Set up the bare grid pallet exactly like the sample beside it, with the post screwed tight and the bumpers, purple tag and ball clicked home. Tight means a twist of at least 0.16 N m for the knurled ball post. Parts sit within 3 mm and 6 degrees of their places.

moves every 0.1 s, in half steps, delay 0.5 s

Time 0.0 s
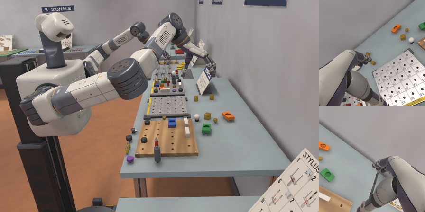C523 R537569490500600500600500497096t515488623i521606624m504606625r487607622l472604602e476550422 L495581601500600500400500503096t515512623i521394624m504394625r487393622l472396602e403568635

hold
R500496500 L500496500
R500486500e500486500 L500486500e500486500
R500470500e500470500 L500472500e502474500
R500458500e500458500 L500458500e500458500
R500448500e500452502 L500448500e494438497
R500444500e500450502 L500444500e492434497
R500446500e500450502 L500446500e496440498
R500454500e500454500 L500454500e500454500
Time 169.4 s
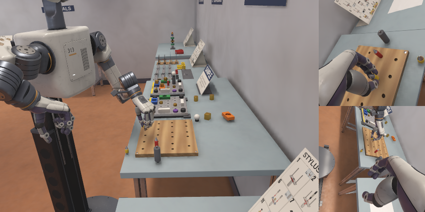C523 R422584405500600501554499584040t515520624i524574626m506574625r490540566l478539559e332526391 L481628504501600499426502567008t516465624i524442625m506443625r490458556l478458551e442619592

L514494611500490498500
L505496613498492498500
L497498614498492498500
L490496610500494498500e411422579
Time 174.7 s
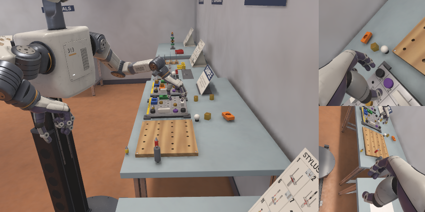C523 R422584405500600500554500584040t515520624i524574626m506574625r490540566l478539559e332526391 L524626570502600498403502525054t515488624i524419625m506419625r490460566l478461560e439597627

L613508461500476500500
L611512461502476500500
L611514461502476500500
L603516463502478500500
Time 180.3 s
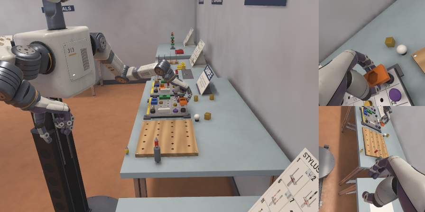C523 R422584405500600501554499584040t515520624i524574626m506574625r490540566l478539559e332526391 L522630577501600500400501496035t515477624i524428625m506428625r490457556l478459551e431598629

L472532513
L494526503
L502516500500500502500
L502504500
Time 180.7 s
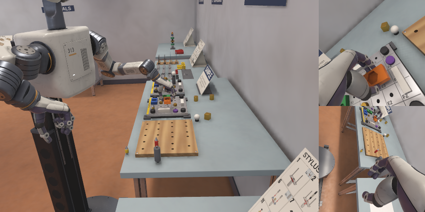C523 R422584405500600501554499584040t515520624i524574626m506574625r490540566l478539559e332526391 L501632585501600500400501502035t515477624i524428625m506428625r490457556l478459551e407591635

hold
hold
L500500500
L500504500498502500500
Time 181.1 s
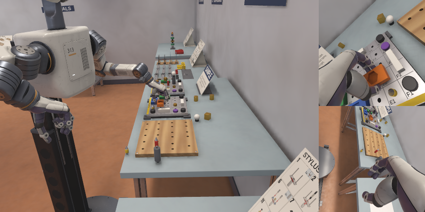C523 R422584405500600500554500584040t515520624i524574626m506574625r490540566l478539559e332526391 L495637587501600500400501503035t515477624i524428625m506428625r490457556l478459551e401591634

L500508500
L498510500
L498510500
L500512498
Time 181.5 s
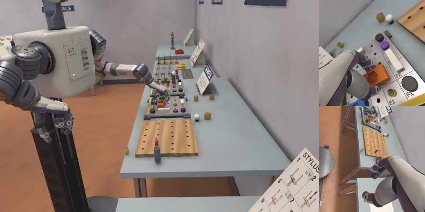C523 R422584405500600500554500584040t515520624i524574626m506574625r490540566l478539559e332526391 L495638587500600500400500503035t515477624i524428625m506428625r490457556l478459551e401591634

L500512498
L500512500
L500510500
hold
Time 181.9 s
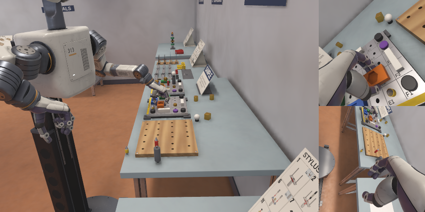C523 R422584405500600500554500584040t515520624i524574626m506574625r490540566l478539559e332526391 L495639587500600499400500504035t515477624i524428625m506428625r490457556l478459551e401591634

hold
hold
L500500500t501485497i499508499m500508498
Lt500494499i500503499m500503499
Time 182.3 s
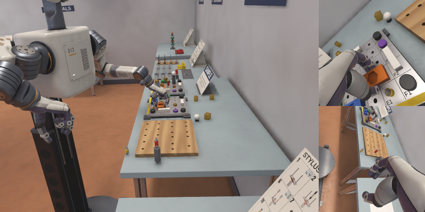C523 R422584405500600500554500584040t515520624i524574626m506574625r490540566l478539559e332526391 L495642587500600499400500504035t515477624i523428625m506427625r490457556l478459551e400592633

Lt500501500i500499500m500499500
Lt500503500i500497500m500497500
Lt500504500i500495500m500495500
hold
Lt500503500m500498500r500502502l500501502
L500488500t500502500r500501504l500501503e502490510
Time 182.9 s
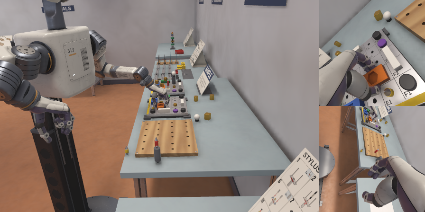C523 R422584405500600500554500584040t515520624i524574626m506574625r490540566l478539559e332526391 L495642587500600499400500504037t515479624i524427625m506427625r490457556l478459551e400592633

L500468500t500502500r500503504l501503504
L501448494500502498500r500501506l501501505
L500434480500506498500r500501503
L497440452500512500500t500495500i500505500m500504500r500500505l500500504
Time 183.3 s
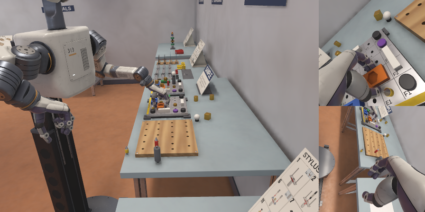C523 R422584405500600500554500584040t515520624i524574626m506574625r490540566l478539559e332526391 L495642587500600499400500504046t515483624i524422625m506422625r490457556l478459552e400592633

L497462415500518502500
L494480391500524502500i500505500m500504500
L493490383500528500500t500496500i500505500m500504500
L487494384500528500500t500496500m500504500
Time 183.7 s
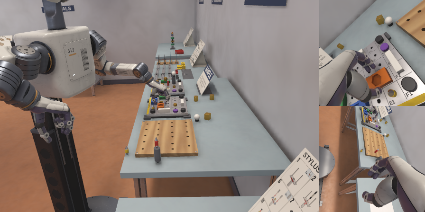C523 R422584405500600500554500584040t515520624i524574626m506574625r490540566l478539559e332526391 L495633585501600499400501506047t515484624i524422625m506422625r490460563l479461557e403589636

L483496385500528500500t500501500i501500500m500499500
L477496386500528500500t501495500i500502500m500502500r500500499l500499499
L475496385498530500500t500498500i500501500r500500501l501500500
L470498383498530500500t501493499i499504500r500500499l501500499
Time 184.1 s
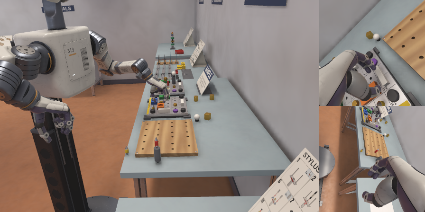C523 R422584405500600500554500584040t515520624i524574626m506574625r490540566l478539559e332526391 L494627566500600499402500521036t515479624i524428625m506427625r490460566l478461560e418592635

L467500386500530500500t500501500i500499500r500500501l501500500
L461502389500530500500i500499500
L460502392500530500500l500500501
L454504393498530500500t500501500
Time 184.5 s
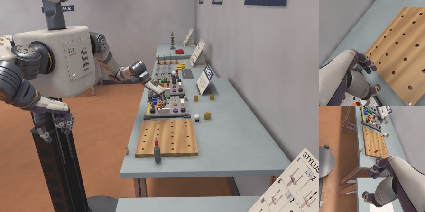C523 R422584405500600500554500584040t515520624i524574626m506574625r490540566l478539559e332526391 L490626542500600500408501540030t515475624i524431625m506430625r490460566l479461559e432603623

L450504393498530500500
L447506398500530500500
L443508399500530500500
L437510402500530500500
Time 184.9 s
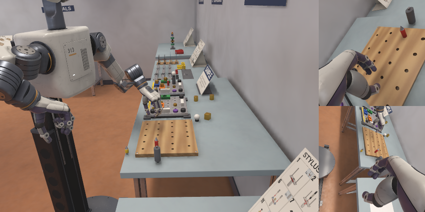C523 R422584405500600500554500584040t515520624i524574626m506574625r490540566l478539559e332526391 L483626519500600500419500559030t515476624i524431625m506431625r490460566l479461559e441613606

L434512404498530502500
L437516414498528500500
L444520427498524500500
L458524449500516500500
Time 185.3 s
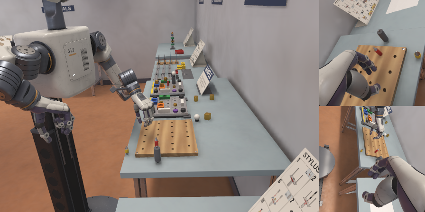C523 R422584405500600500554500584040t515520624i524574626m506574625r490540566l478539559e332526391 L473628498501600500433500575030t515476624i524431625m506431625r490460567l479461560e444619588

L475526472500508500500
L490522490498504500500
L498514498
hold
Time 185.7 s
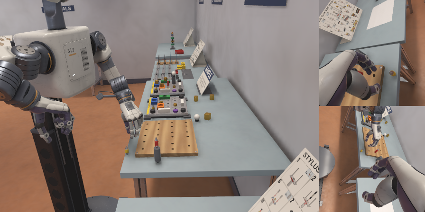C523 R422584405500600500554500584040t515520624i524574626m506574625r490540566l478539559e332526391 L461631480500600500449500586030t515476624i524431625m506431625r490460567l479461560e444622574

hold
hold
L502524502502498502500
L502548502t500496500i500504500m500504500
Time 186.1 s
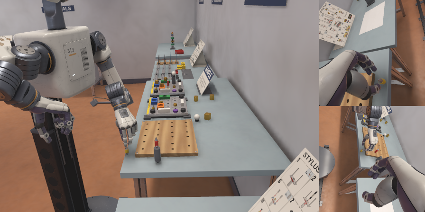C523 R422584405500600500554500584040t515520624i524574626m506574625r490540566l478539559e332526391 L457635476500600500453501588030t515476624i524431625m506431625r490460567l479461560e443622572

L502554502i500502500m500501500r500500499l500500499
L500542502i500503500m500503500
L500524500t500498500m500501500
L500510500t500499500
Lt500497500i500502500m500501500
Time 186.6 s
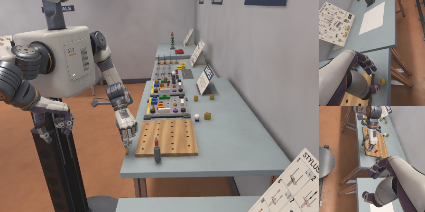C523 R422584405500600501554500584040t515520624i524574626m506574625r490540566l478539559e332526391 L458638476500600500452499588030t515476624i524431625m506431625r490460567l479461560e441623574

Lt500497500i500504500m500504500l500500501
Lt500496500i500505500
Lt500496500i500505500m500504500
Li500505500m500504500
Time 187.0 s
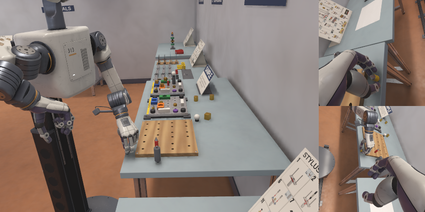C523 R422584405500600500554500584040t515520624i524574626m506574625r490540566l478539559e332526391 L458646476499600501452499588023t515472624i524434625m506434625r490460566l479461559e440623576

Lt500496500i500505500m500504500
Lt500501500i500501500m500504500
Lm500504500
Lt500496499i499503499m501500500
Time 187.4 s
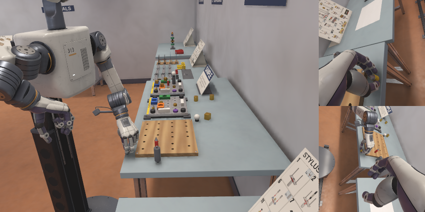C523 R422584405500600500554500584040t515520624i524574626m506574625r490540566l478539559e332526391 L458645476500600500452499588015t515468624i524439625m506438625r490460566l479461560e440623576

Lt501490498i499505499m500500499r500500499l500500498
Lt501489497i499506498m500501498r500500497l501500497
Lm500503498
Lm500504499r500500497l501499497
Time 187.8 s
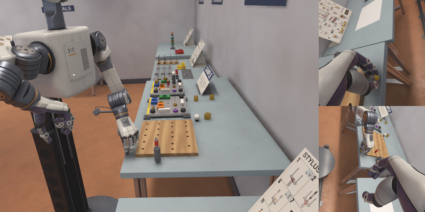C523 R422584405500600500554500584040t515520624i524574626m506574625r490540566l478539559e332526391 L458645476500600500452499588011t515468625i524442626m506442625r490460566l479461560e440623576

Lt501492498i499506498r500500497
Lr500500497l500500498
Lr500500497l500500498
Lt502490497l500500498
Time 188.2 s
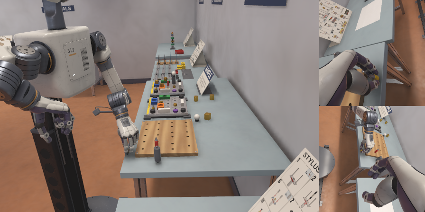C523 R422584405500600500554500584040t515520624i524574626m506574625r490540566l478539559e332526391 L458645476500600500452499588009t515465624i524442626m506441625r490460564l479461558e440623576

L500488500m500504498r500499497l500499498
L500470500l500499498
L510452508500494500500i499506498e517496491
L525448524500482500500t502490497r499499499l500499499
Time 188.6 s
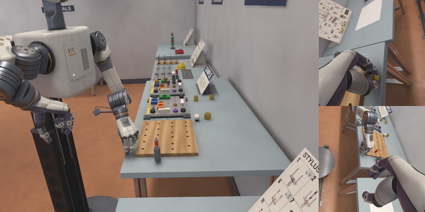C523 R422584405500600500554500584040t515520624i524574626m506574625r490540566l478539559e332526391 L458645476500600500452499588009t515466624i524443626m506442625r490460560l479460555e440623576

L542452539502472500500t502489497i498507498l500499499
L550462550502464500500
L553472555502462498500m499504498r500498499
L551480558502460498500
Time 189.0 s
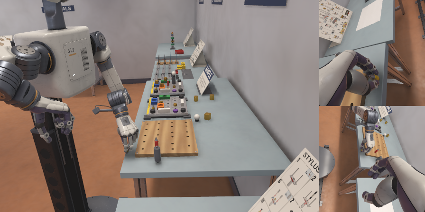C523 R422584405500600500554500584040t515520624i524574626m506574625r490540566l478539559e332526391 L458642476499600500452499588008t515466624i524443626m506442625r490459557l479459552e441623575

L549484558502460498500
L548486560502460500500
L548486560502462500500
L546488561502460498500
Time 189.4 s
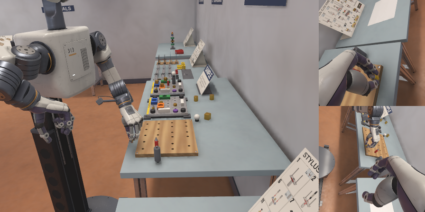C523 R422584405500600501554500584040t515520624i524574626m506574625r490540566l478539559e332526391 L466633485500600501435499576008t515465624i524443626m506442625r490458556l478458551e442622577

L542490561502460498500e498498521
L540490564502460498500
L540492564502462498500
L538492564502462498500
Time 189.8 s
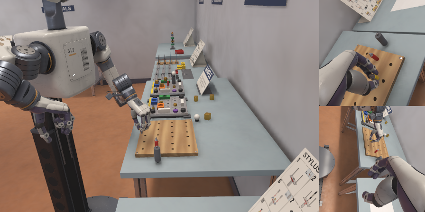C523 R422584405500600501554500584040t515520624i524574626m506574625r490540566l478539559e332526391 L476629497500600501416499555008t515465624i524442626m506442624r490457556l478458551e440622581

L537494566502460498500
L535494567500460498500
L533494567500460498500
L531494570502460498500
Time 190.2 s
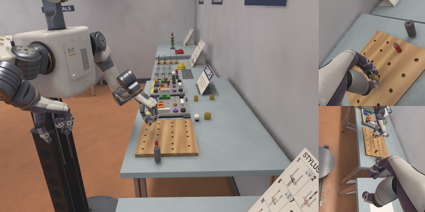C523 R422584405500600501554500584040t515520624i524574626m506574625r490540566l478539559e332526391 L484627510501600502404500530008t515465624i524442626m506442624r490457556l478458551e439622585

L529494570502460498500e499496516
L527496570502462498500e499494518
L526498573502462500500e495496517
L524498573502462500500e492496514
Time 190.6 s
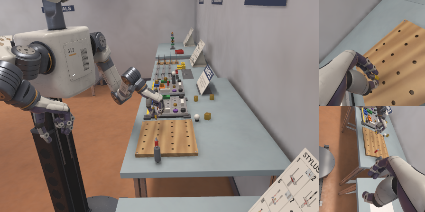C523 R422584405500600501554500584040t515520624i524574626m506574625r490540566l478539559e332526391 L492626524501600502400501502008t515465624i524442626m506442624r490457556l478458551e437622588

L524498573502460498500i498508497e492498514
L522498573502460498500
L520500576502460498500e484504501
L518500578500460498500e475510486
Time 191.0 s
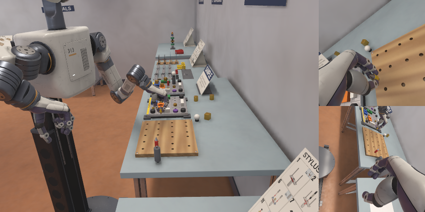C523 R422584405500600501554500584040t515520624i524574626m506574625r490540566l478539559e332526391 L497625538502600503403503474008t515465624i524442626m506442624r490457556l478458551e436621592

L516502578499460496500e471514477
L513504579502460498500e476512478
L513506579502462498500e479512473
L511510579502462498500e477514462
